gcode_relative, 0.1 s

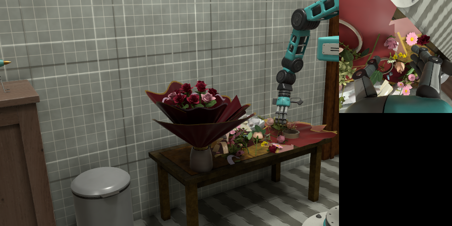R 444 20 109, -21 30 -93, -56 75 37, 63, tips 0 -40 122, 19 38 123, 0 38 123, -19 38 123. Camera -714 1235 604, 86 -43 -25, -46 -89 -6

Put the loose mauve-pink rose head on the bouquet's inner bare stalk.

G91 G1 X-2.2 Y-0.1 Z-6.8 A0.0 B0.0 C0.0 S62.9
